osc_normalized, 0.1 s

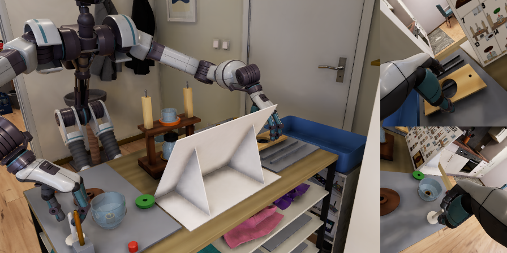R 852 -414 96, -1 0 -100, 70 71 -1, 24, tips 22 36 153, 30 80 154, 5 80 154. L 825 415 71, 0 0 -100, -100 4 0, 106, tips 21 5 154, 34 -121 155, 9 -121 154. Base. Camera 1548 -568 588, -72 58 -38, 64 77 -3

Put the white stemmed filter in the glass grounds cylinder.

[0.001, -0.001, -0.006, 0.000, 0.000, 0.000, 0.74, 0.000, 0.000, 0.000, 0.000, 0.000, 0.000, 0.000, 0.000, 0.000, 0.000, 0.000, 0.000, 0.000, 0.000, 0.000, -0.77, 0.000, 0.000, 0.000, 0.000, 0.000, 0.000, 0.000, 0.000, 0.000, 0.000, 0.000, 0.000]
